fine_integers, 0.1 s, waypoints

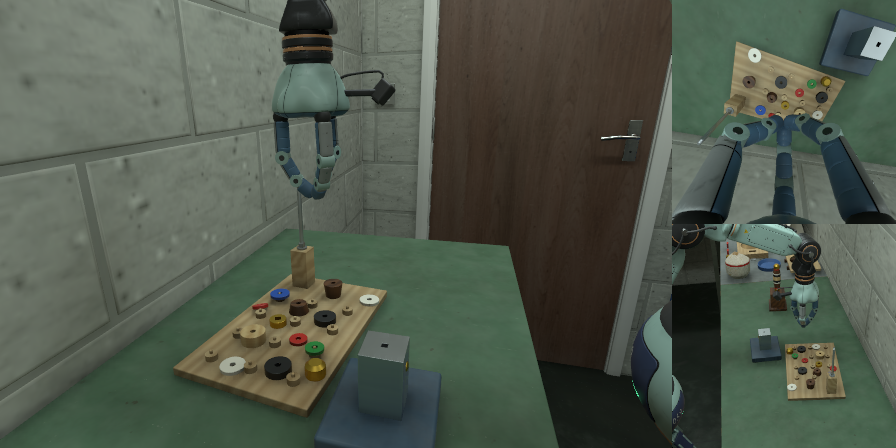R 457 231 1078, 0 -1 -100, 0 100 -1, 0, tips 0 -9 147, 8 4 147, -5 3 147. Base. Camera 133 633 1190, 56 -77 -30, -82 -58 -2
45729,23089,107799,-15,-31399,112,13,0,-937,14674,817,378,14679,-495,306,14655,0,0,0

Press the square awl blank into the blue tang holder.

48173,21025,108599,-1,-31416,0,2531,0,-2537,14674,2217,1278,14680,-2195,1206,14655,-10,-8,0
